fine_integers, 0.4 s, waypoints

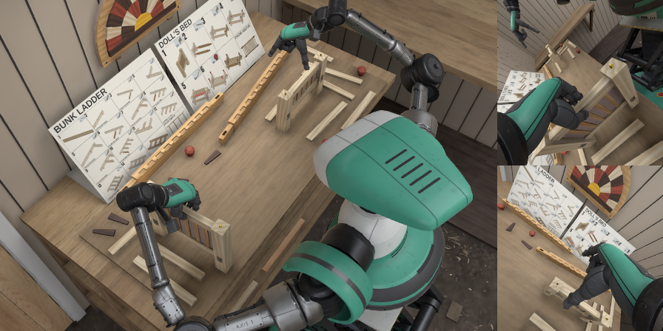R 498 -329 320, 1 12 -99, 99 15 3, 72, tips 15 -12 123, 16 105 124, 6 43 75, -10 40 66, -21 39 60. L 453 209 224, 0 -5 -100, 18 98 -4, 12, tips 17 -33 124, 21 -61 126, 3 -57 125, -12 -54 122, -28 -54 109. Base. Camera -42 623 1320, 34 -47 -82, -81 -58 0
49804,-32899,32026,-19996,-23332,-1502,7170,1512,-1229,12299,1559,10547,12382,618,4335,7474,-1018,4024,6638,-2109,3871,6012,45275,20902,22371,2762,31215,-716,1152,1677,-3259,12361,2137,-6114,12616,312,-5709,12530,-1226,-5368,12164,-2788,-5376,10911,0,0,0

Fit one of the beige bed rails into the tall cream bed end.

53201,-25078,28875,-23061,-23488,3264,7149,1492,-1200,12307,1575,10564,12422,620,4334,7463,-1036,4068,6650,-2075,3874,6002,45260,20924,22188,2770,31237,-697,0,1667,-6558,10803,2046,-4589,12072,476,-4707,12092,-1154,-4741,11935,-2778,-5418,10912,5,-5,-2
